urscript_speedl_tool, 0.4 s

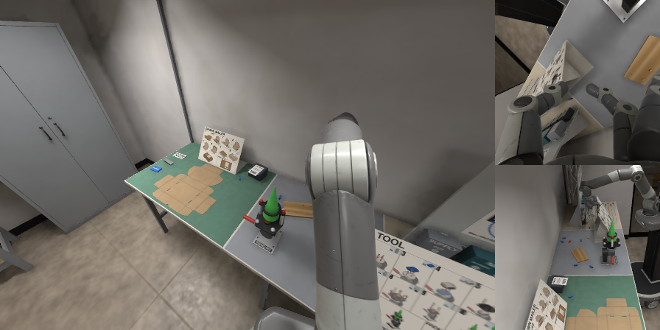R 360 525 468, 4 94 -35, -11 35 93, 30, tips 0 -28 176, 30 122 159, 0 25 178, -30 125 157. Base. Camera 904, 0 62 79, 100 0 0

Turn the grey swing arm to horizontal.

speedl(in_tool([-0.119, -0.086, 0.047, 0.18, 0.37, 0.87]), a=5)
rq_move(205)
set_thumb([0.000, 0.000, 0.000])
set_index([0.000, 0.000, 0.000])
set_middle([0.000, 0.000, 0.000])
set_ring([0.000, 0.000, 0.000])
set_base([0.000, 0.000, 0.000])
